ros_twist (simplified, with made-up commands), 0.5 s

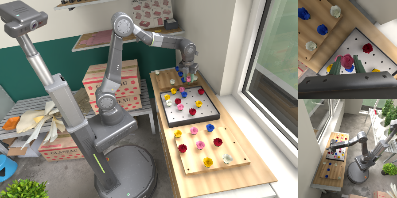R 548 -226 150, 12 3 -99, 26 -97 0, 35. Base. Camera -156 -852 751, 41 67 -62, 79 -60 -12

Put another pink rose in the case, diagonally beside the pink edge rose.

twist: {linear: {x: -0.025, y: -0.088, z: -0.069}, angular: {x: 0.00, y: 0.00, z: 0.00}}
gripper: {position: 0.033}
cmd_vel: {linear: {x: 0.000, y: 0.000}, angular: {z: 0.000}}
